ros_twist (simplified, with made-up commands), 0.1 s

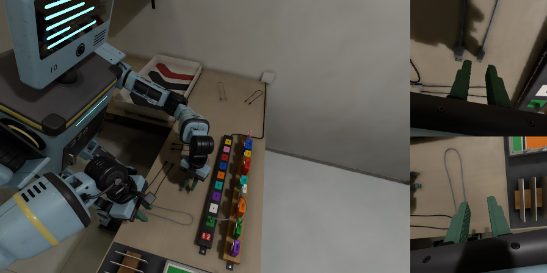R 465 -239 171, 31 2 -95, 9 -100 0, 26. L 550 -49 42, -9 -32 -94, 97 -24 -1, 22. Base. Camera 639 -422 767, -10 67 -73, 97 24 9

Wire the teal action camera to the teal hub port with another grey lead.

right_twist: {linear: {x: 0.000, y: 0.000, z: 0.000}, angular: {x: 0.00, y: 0.00, z: 0.00}}
right_gripper: {position: 0.026}
left_twist: {linear: {x: 0.006, y: 0.009, z: -0.070}, angular: {x: 0.00, y: 0.00, z: 0.00}}
left_gripper: {position: 0.022}
cmd_vel: {linear: {x: 0.000, y: 0.000}, angular: {z: 0.00}}
